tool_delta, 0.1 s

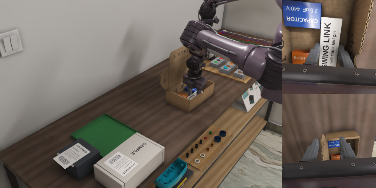R 330 618 1430, 0 100 0, 73 0 -68, 46. L 270 796 1252, 9 99 11, 73 1 -68, 39. Base. Camera 823, 0 53 85, 100 1 0

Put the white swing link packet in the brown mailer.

R500500500500500500500 L499500507500500500515 B500500500
